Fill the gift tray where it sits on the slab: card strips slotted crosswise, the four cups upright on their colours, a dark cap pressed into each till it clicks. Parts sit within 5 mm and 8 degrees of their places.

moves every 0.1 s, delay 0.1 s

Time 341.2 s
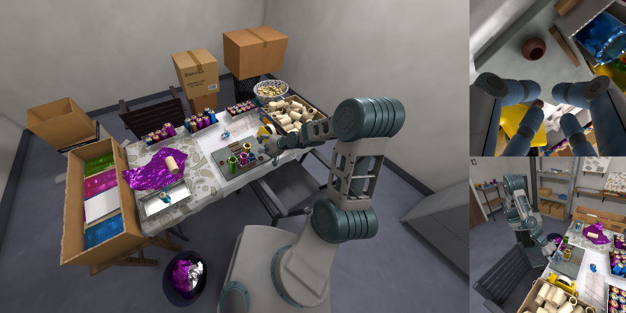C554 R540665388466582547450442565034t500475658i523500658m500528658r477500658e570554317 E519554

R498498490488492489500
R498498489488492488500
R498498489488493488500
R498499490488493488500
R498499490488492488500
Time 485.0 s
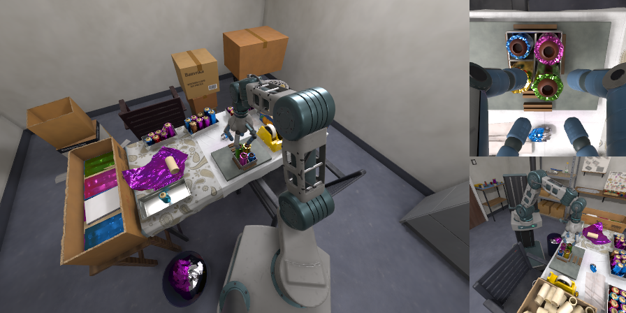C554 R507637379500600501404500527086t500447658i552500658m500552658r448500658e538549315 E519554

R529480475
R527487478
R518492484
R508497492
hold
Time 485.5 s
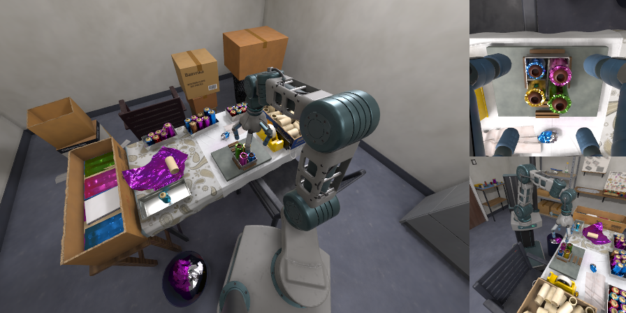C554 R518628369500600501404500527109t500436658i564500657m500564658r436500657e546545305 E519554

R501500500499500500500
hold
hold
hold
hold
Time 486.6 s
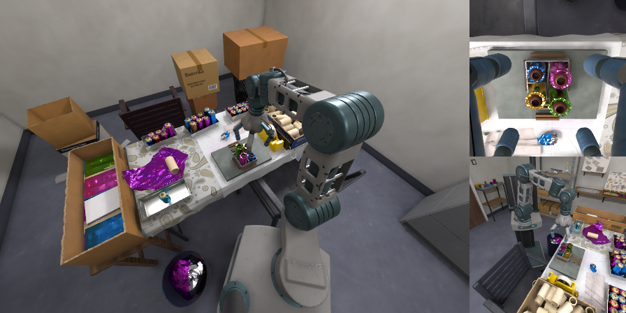C554 R519628369500600500404500527109t500436658i564500657m500564658r436500657e546545305 E519554

done
